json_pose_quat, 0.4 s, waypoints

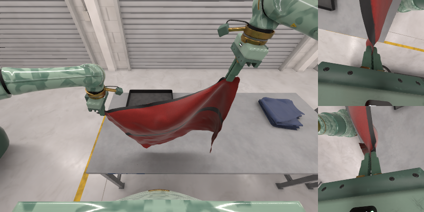R 452 -249 1424, 1 8 -100, 99 -12 1, 4. L 452 263 1226, 0 16 -99, -100 1 0, 2. Base. Head 0 49. Camera 91 0 1683, 66 0 -75, 0 -100 0
{"right": {"position": [0.452, -0.249, 1.424], "rotation": [0.024, -0.748, -0.663, -0.031], "gripper": 0.004}, "left": {"position": [0.452, 0.263, 1.226], "rotation": [0.058, -0.702, 0.707, 0.056], "gripper": 0.002}, "base": [0.000, 0.000, 0.000], "head": [-0.002, 0.850]}

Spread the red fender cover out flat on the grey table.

{"right": {"position": [0.453, -0.263, 1.365], "rotation": [0.012, -0.728, -0.685, -0.014], "gripper": 0.005}, "left": {"position": [0.452, 0.276, 1.266], "rotation": [0.120, -0.694, 0.699, 0.122], "gripper": 0.000}, "head": [-0.005, 0.850]}
